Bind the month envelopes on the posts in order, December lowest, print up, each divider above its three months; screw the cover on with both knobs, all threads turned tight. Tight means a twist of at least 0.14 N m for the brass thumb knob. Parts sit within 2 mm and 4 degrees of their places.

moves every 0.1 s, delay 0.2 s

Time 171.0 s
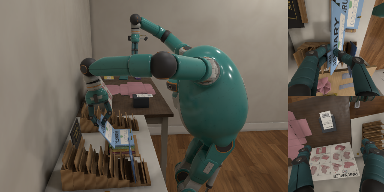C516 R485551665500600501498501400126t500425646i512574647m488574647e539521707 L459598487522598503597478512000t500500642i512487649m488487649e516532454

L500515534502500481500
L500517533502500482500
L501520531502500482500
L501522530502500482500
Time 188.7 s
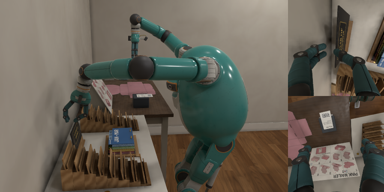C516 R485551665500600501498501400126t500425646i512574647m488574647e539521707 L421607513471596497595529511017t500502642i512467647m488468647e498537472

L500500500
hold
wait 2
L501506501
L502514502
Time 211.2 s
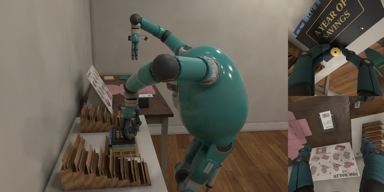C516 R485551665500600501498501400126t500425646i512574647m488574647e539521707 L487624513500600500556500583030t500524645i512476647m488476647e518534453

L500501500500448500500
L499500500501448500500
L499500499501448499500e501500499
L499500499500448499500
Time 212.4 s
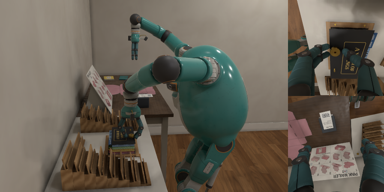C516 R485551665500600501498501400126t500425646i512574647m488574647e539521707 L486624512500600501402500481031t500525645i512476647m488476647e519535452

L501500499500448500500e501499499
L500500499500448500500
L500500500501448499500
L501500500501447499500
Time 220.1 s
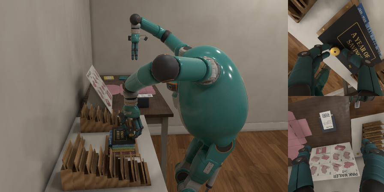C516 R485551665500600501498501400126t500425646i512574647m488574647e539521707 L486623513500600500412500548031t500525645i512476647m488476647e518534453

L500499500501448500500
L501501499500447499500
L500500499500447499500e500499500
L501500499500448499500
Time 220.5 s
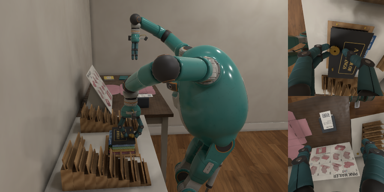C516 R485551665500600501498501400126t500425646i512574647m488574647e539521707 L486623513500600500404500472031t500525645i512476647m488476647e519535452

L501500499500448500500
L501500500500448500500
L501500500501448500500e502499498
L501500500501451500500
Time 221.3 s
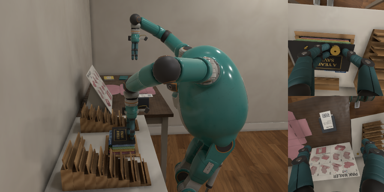C516 R485551665500600501498501400126t500425646i512574647m488574647e539521707 L486623512500600500516500401031t500525645i512476647m488476647e519535452

hold
hold
L500501500
hold
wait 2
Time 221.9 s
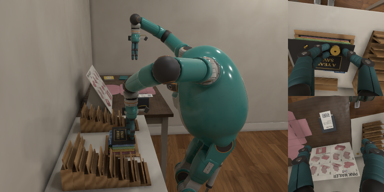C516 R485551665500600501498501400126t500425646i512574647m488574647e539521707 L486623512501600500516500401031t500525645i512476647m488476647e519535452

L500501500500501501500t500496500i500505500m500505500
L500501500500504501500
L500501499500509501500t500496500i500505500m500505500
L500501500500515500500t500496500i500505500m500504500
L500500500500525500500t500499500i500502500m500501500
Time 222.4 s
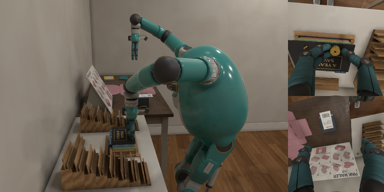C516 R485551665500600501498501400126t500425646i512574647m488574647e539521707 L486624512500600500512500401024t500521645i512480647m488480647e519535452

L500500500499536500500t500496499i500504499m500503499e499497501
L499501500499545501500t500492497i500508497m500506498
L499501500499552501500t500489496i500510496m500508497
L499500500499555500500
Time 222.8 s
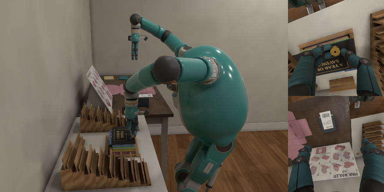C516 R485551665500600501498501400126t500425646i512574647m488574647e539521707 L486624512500600500469500405020t500519645i512481647m488482646e519535452

L499500500499555500500t500489496i500511496m500508497e498496502
L500500500499555500500i500511497
L500500500499555501500
L500500500500555501500
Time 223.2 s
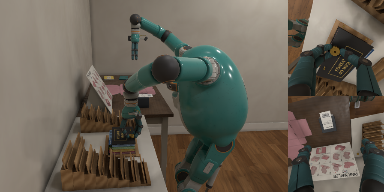C516 R485551665500600501498501400126t500425646i512574647m488574647e539521707 L486624513500600500409500458017t500518645i512482646m488484646e518535452

L500500500500555500500
L500500500499555500500e498497502
L500500500499555501500
L500500500500556501500
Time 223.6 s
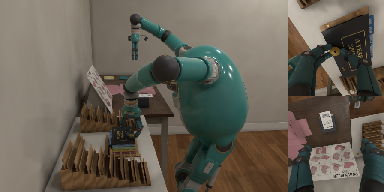C516 R485551665500600501498501400126t500425646i512574647m488574647e539521707 L486624513500600500408500538017t500518645i512482646m488484646e518535452

L500500500500556501500
L499500500500555501500e499497502
L499500500499555501500
L500500500499555501500
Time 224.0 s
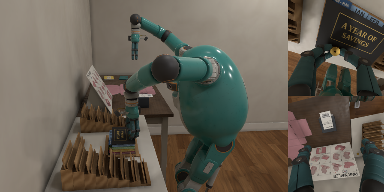C516 R485551665500600501498501400126t500425646i512574647m488574647e539521707 L487624513500600500466500594017t500518645i512482646m488484646e518534453

L500500499500555500500
L500500499500555500500e500497501
L500500500500555501500
L500500500500556501500
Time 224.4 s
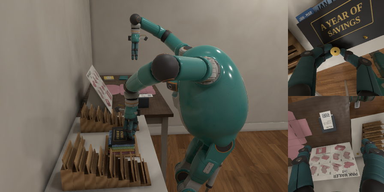C516 R485551665500600501498501400126t500425646i512574647m488574647e539521707 L487624513500600500546500589017t500518645i512482647m488484646e518534453

L500500500499556500500
L500500500499555500500e499497501
L500500500499555500500t500491497i500509497m500505499
L500500499499555500500t500492497i500508497m500504499
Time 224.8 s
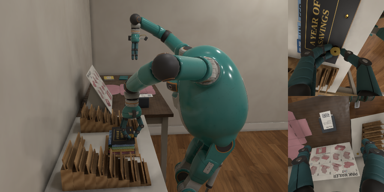C516 R485551665500600501498501400126t500425646i512574647m488574647e539521707 L487624513499600500597501526017t500518645i512482647m488484646e518533453

L500500499500556500500
L500500499500556500500e501497500
L500500500499551500500
L500500500499532500500
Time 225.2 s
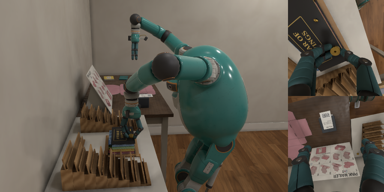C516 R485551665500600501498501400126t500425646i512574647m488574647e539521707 L487624512500600500584501446018t500518645i512482647m488484646e518533453

L500500500500512500500
hold
hold
L501499500500497500500t500494498i500507498m500504499
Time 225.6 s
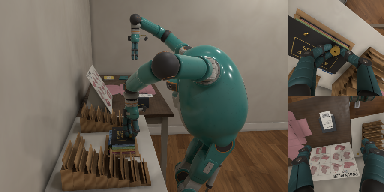C516 R485551665500600501498501400126t500425646i512574647m488574647e539521707 L486624512500600500557500418018t500518645i512482646m488484646e518532453

L501499500500492500500t500498500i500502500m500501500
L501499500500479500500t500501500i500499500m500499500
L500499500500466500500t500502500i500498500m500498500
L500499501501456500500t500503499i500497499m500497499e499498502
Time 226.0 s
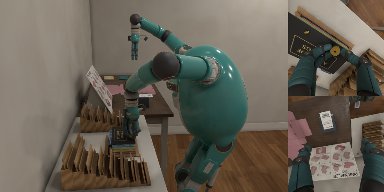C516 R485551665500600501498501400126t500425646i512574647m488574647e539521707 L487624512500600500565500424019t500519645i512481647m488483647e518532453

L500500501501451500500t500504500i500496500m500496500
L500500501501449500500t500503500m500497500
L501500501500448499500i500498500m500497500
L500500501500448499500t500501500
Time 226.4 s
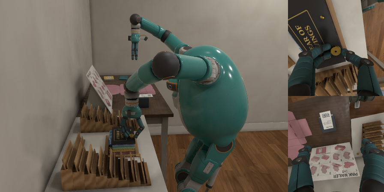C516 R485551665500600501498501400126t500425646i512574647m488574647e539521707 L487624513499600500598501480026t500522645i512478647m488479646e518532453

L500500501501448500500t500501500i500499500m500498500e500499500
L499500501501448500500t500501500
L499500500501448500500
L500500500501447499500
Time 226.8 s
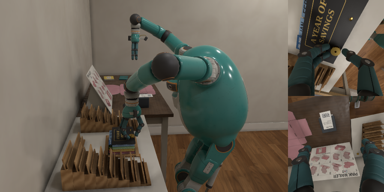C516 R485551665500600501498501400126t500425646i512574647m488574647e539521707 L487623513499600500583500555030t500524645i512476647m488477646e518533453

L500500500500447499500t500501500e498499502
L499500500500448500500
L498500501501448500500
L499500500501448499500
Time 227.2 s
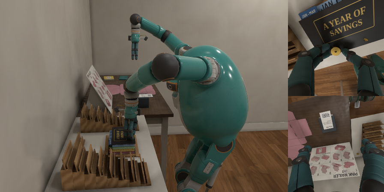C516 R485551665500600501498501400126t500425646i512574647m488574647e539521707 L487623513500600500519500598031t500525645i512476647m488477646e518533453

L499500499500448499500e500500499
L499500499500448500500
L499500500501448500500
L500500500501448500500e500499501
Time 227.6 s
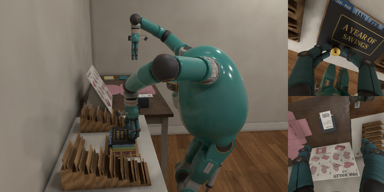C516 R485551665501600501498501400126t500425646i512574647m488574647e539521707 L486624513500600500444500583031t500525645i512476647m488477646e518534453

L500500499500448499500
L499500499500448500500
L500501499501448500500
L501500499501448500500
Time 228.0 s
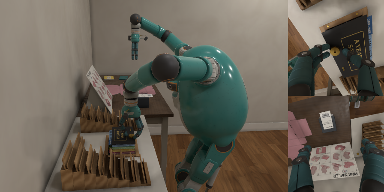C516 R485551665500600501498501400126t500425646i512574647m488574647e539521707 L486623513500600500402500520031t500525645i512476647m488477646e518534453

L500499499501448499500e500499501
L500500499501448499500
L500500499500447500500
L501500499500447499500
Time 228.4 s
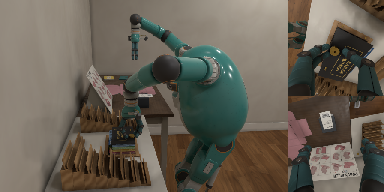C516 R485551665500600501498501400126t500425646i512574647m488574647e539521707 L486623512500600500417500445031t500525645i512476647m488477646e519534452

L501500500501448499500e500499500
L501500500501448500500
L501500500500452500500
L501500500500470500500
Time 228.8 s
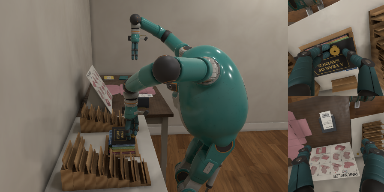C516 R485551665501600501498501400126t500425646i512574647m488574647e539521707 L486624512500600500481500402031t500525645i512476647m488477646e519535452

L501500500500489500500
hold
hold
L499501500501502500500t500497500i500504500m500503500
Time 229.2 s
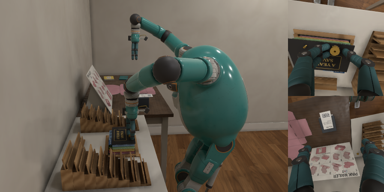C516 R485551665500600501498501400126t500425646i512574647m488574647e539521707 L487623512499600500518500402031t500525645i512476647m488477646e519535452

L499501501501504499500t500496500i500505500m500504500
L500501500500509499500i500505500
L500500500500515500500t500496500i500505500m500504500
L500500500500526501500t500496501m500504501e499497502
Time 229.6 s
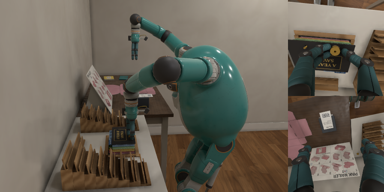C516 R485551665500600501498501400126t500425646i512574647m488574647e539521707 L486624512500600501513501401025t500522645i512480647m488479646e519535452

L499500500499536501500t500501500i500501499m500499500
L499500500499544500500t500498499i500503499m500501499
L499500500500548500500t500494497i500507497m500504498
L499500500500551501500t500490496i500510497m500508497
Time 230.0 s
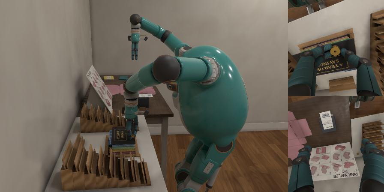C516 R485551665500600501498501400126t500425646i512574647m488574647e539521707 L486624512500600500469500405022t500520645i512481647m488481647e519535452

L499500500500552501500t500490497i500510497e499497502
L500500500499551501500t500490497i500510497m500508498
L500500501499551501500i500510497
L500500501499552500500
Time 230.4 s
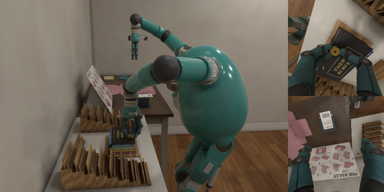C516 R485551665500600501498501400126t500425646i512574647m488574647e539521707 L486624513500600501412500452017t500518644i512482646m488483646e519535452

L500500500500552500500e499498501
L500500500500551500500
L500500501500551501500
L500500501500551501500
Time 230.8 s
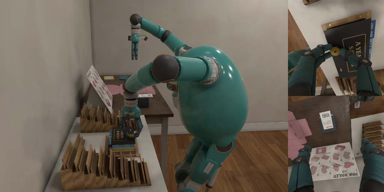C516 R485551665501600501498501400126t500425646i512574647m488574647e539521707 L486624513500600501404500527017t500518645i512483646m488483646e518534453

L500500500500552501500e500497501
L500500500499552501500
L500500501499551501500
L500500501500551500500
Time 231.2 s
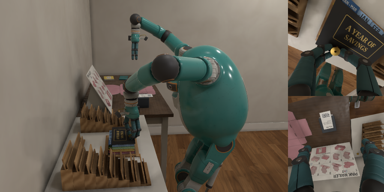C516 R485551665500600501498501400126t500425646i512574647m488574647e539521707 L486624513500600500450500587017t500518645i512483646m488484646e518534453

L500500500500552500500e500497500
L501500500500552501500
L501500500500551501500
L501500500500551500500
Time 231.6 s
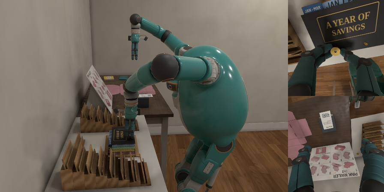C516 R485551665501600501498501400126t500425646i512574647m488574647e539521707 L486624513500600500525500597017t500518645i512483646m488484646e518533453

L501500500500552500500e499497502
L501500500500552501500
L501500500500551501500
L500500499499551500500
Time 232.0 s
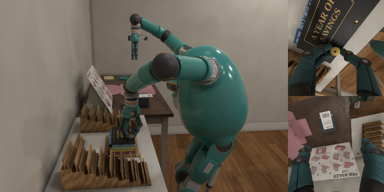C516 R485551665500600501498501400126t500425646i512574647m488574647e539521707 L487624513500600501586500552017t500518645i512483646m488483646e518533453

L500500499499552500500
L500500499500552501500e500497502
L500500499500551501500
L500500499499551500500
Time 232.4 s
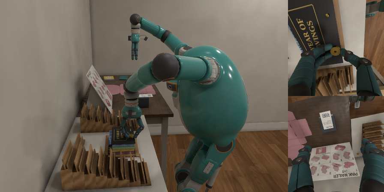C516 R485551665500600501498501400126t500425646i512574647m488574647e539521707 L487624513500600500597500477017t500518645i512483646m488484646e518533453

L500500499499548500500
L500500500500530500500
L500500500500511500500
hold
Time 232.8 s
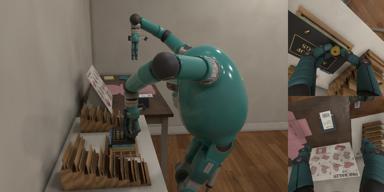C516 R485551665501600501498501400126t500425646i512574647m488574647e539521707 L487624512500600500559500419017t500518645i512483646m488483646e518532453

hold
L501499500500497500500t500492497i500508497m500506498
L501498500500493500500t500497499i500503499m500502499
L500499500500480500500t500501500i500499500m500499500
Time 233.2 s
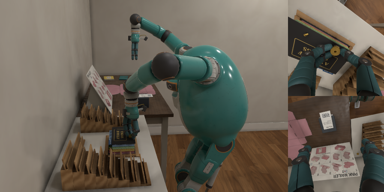C516 R485551665500600501498501400126t500425646i512574647m488574647e539521707 L487624512500600500556500417017t500518645i512483646m488483646e518533453

L500499500500466500500t500502500i500498500m500498500e500497500
L500499500501457500500t500503500i500497500m500497500
L500499501501452500500t500504500i500496500m500496500
L500500501500450499500
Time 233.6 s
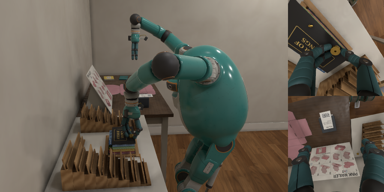C516 R485551665500600501498501400126t500425646i512574647m488574647e539521707 L487624512500600500582500443022t500520645i512481647m488481646e518532453

L501500501500449499500i500497500m500497500e498499502
L500500501501449500500t500502500
L500500501501450500500
L500501500500450499500m500499500
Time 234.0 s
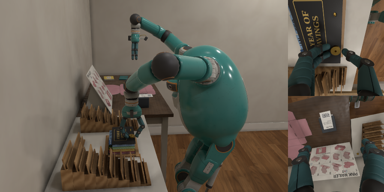C516 R485551665500600501498501400126t500425646i512574647m488574647e539521707 L487623513500600500599500515029t500524645i512477647m488478646e518532453

L500500500500449499500e499500501
L499500501500449500500
L499500501500449500500
L500500500501449499500
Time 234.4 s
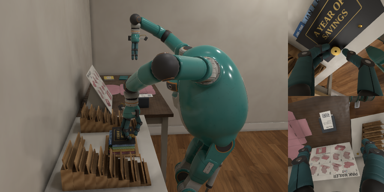C516 R485551665500600501498501400126t500425646i512574647m488574647e539521707 L487623513500600500561500579031t500525645i512476647m488477646e518533453

L499499500501450500500e501499499
L499500500500450500500
L499500500500449499500
L499500500501449499500e500499500
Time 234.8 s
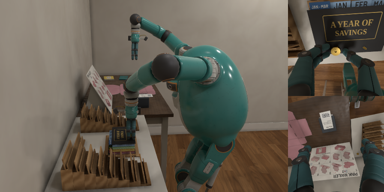C516 R485551665501600501498501400126t500425646i512574647m488574647e539521707 L486623513500600500490500599031t500525645i512476647m488476646e518533453

L499500499500449500500
L499500499500450500500
L500500500500450499500
L500500500501449499500e500500501
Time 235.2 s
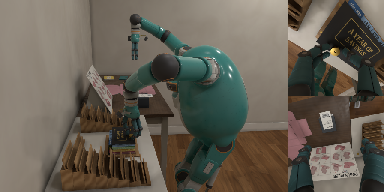C516 R485551665500600501498501400126t500425646i512574647m488574647e538521707 L486623513500600500424500565031t500525645i512476647m488476646e518534453

L500500499500449500500
L500500499500449500500
L500501499501450499500
L500500499501450499500e500499501
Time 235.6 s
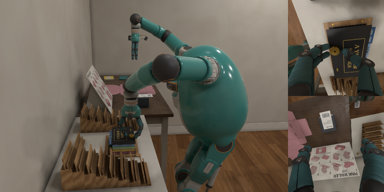C516 R485551665500600501498501400126t500425646i512574647m488574647e539520707 L486623513500600500400500494031t500525645i512476647m488476646e518534453

L500500499500453499500
L500499500500470500500
hold
hold
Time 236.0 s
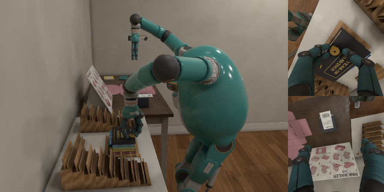C516 R485551665500600501498501400126t500425646i512574647m488574647e539521707 L486623512500600501427501431031t500525645i512476647m488476646e519534452

hold
L500501500499502500500t500496500i500505500m500504500
L501501500499504500500
L501501500500509500500t500496500i500505500m500504500
